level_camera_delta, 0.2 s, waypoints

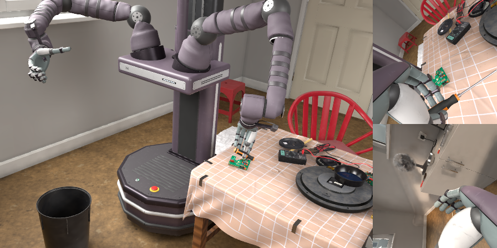R -428 362 1263, 80 -16 -57, -47 41 -78, 114, tips 15 -24 137, 21 109 141, 4 109 141, -13 110 136, -28 111 118. L 268 660 1233, -12 99 0, -33 -4 -94, 12, tips 17 -28 139, 23 -56 141, 4 -55 140, -12 -53 136, -28 -53 121. Camera 810, 3 41 91, 100 -7 0

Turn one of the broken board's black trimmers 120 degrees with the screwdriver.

R500500500500500500500 L514450546515516548488t501466486i497521490m500510495r501505498
